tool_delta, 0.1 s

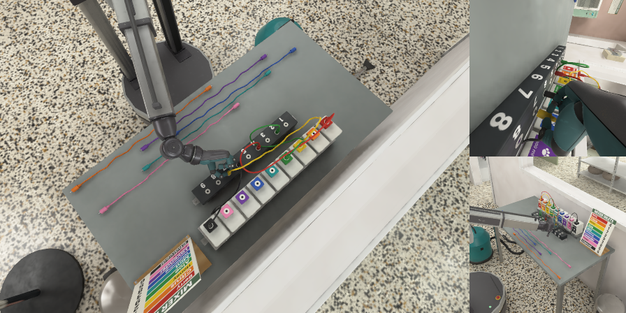R 2 884 185, 54 51 -67, 77 2 63, 0, tips 16 36 105, 19 58 104, 7 33 70, -8 29 64, -17 31 56. Base. Camera 948, 2 96 27, 100 -2 0

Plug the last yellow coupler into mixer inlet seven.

R502500501t504519487i504483487m500500500r499500499l501500501 B500500500
